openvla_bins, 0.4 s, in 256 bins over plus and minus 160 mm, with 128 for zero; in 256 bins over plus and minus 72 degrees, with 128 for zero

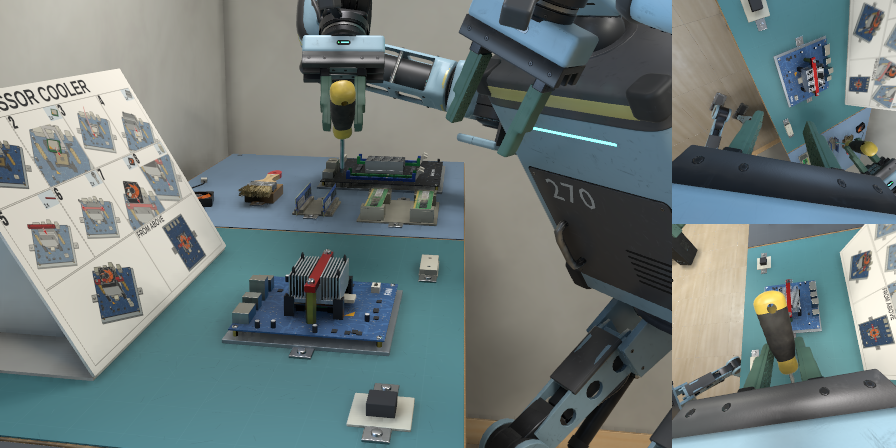R 9 -137 982, -2 92 -39, -100 -1 2, 30. L 146 -96 733, -31 80 52, -69 -56 46, 56. Base. Camera 348, 1 -96 -28

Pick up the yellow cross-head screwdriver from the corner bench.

148 136 59 120 90 116 0 82 77 164 146 152 151 130 128 128 128
